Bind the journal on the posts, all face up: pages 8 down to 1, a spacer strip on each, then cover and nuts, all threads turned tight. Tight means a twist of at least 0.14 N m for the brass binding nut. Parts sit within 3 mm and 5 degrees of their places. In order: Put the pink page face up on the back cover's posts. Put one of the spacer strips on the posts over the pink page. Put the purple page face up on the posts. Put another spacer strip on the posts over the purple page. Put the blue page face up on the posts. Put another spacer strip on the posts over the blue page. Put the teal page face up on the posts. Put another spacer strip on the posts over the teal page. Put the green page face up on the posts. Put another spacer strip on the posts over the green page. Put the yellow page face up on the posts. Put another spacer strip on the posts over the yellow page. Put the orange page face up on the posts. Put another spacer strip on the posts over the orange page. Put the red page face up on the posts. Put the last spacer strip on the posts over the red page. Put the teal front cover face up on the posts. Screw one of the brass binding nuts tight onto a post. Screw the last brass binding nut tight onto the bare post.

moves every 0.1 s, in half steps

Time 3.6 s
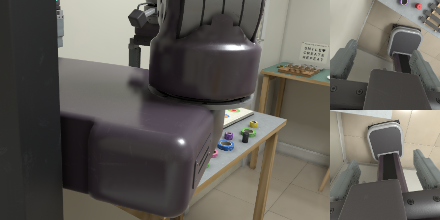C519 R500552437500600501596500471094e506439395 L419544491500600499595500470094e421446438

B511444578
B511442580
B511442582
B511441583
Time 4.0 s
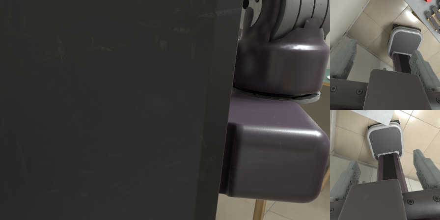C519 R505552441500600501600500495094e521439402 L413544474500600500600500495094e428446423

B511440585
B512439586
B512439585
B512438586
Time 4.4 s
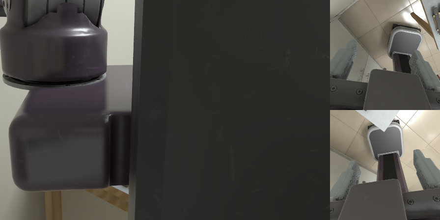C519 R508552447500600501598500522094e534439413 L411544455500600500598500521094e439446410

B512439587
B512438588
B511440585
B511440584
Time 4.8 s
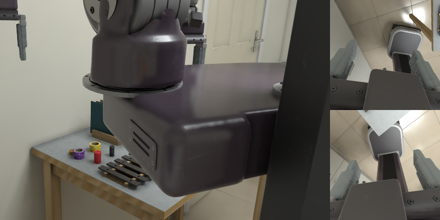C519 R511552453500600501589500546094e544439428 L415544436500600500589500546094e454446399

B511440584
B512440584
B511443580
B511443579
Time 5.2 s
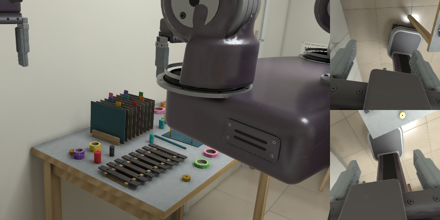C519 R511552460500600500574500567094e550439444 L422544419501600500575500566094e469446393

B510445578
B510447576
B509447575
B509449571
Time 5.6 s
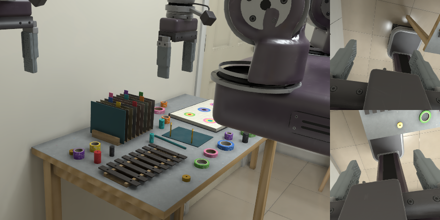C519 R509552466500600500557500582094e551439459 L433544405501600500558500582094e485446391

B509451568
B508453566
B507456562
B507458559
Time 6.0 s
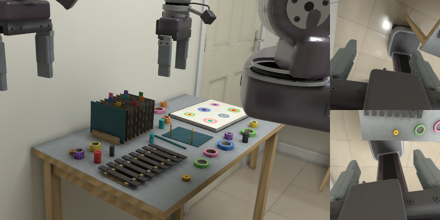C519 R507552471500600500540500592094e550439472 L444544396501600500540500591094e498446393

B507460556
B506463551
B505466548
B505468545
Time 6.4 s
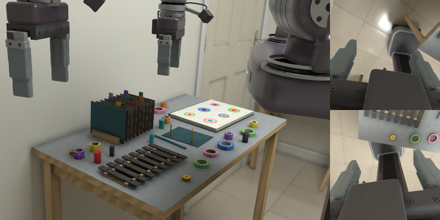C519 R505552474500600500525500597094e547439482 L454544391501600500526500597094e508446395

B504471541
B504474535
B503477531
B503481527
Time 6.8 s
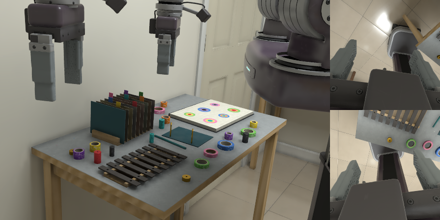C519 R503552476499600500514500599094e544439489 L462544388501600500515500599094e515446399

B502484523
B502487518
R502498499 B501490514
B501494509
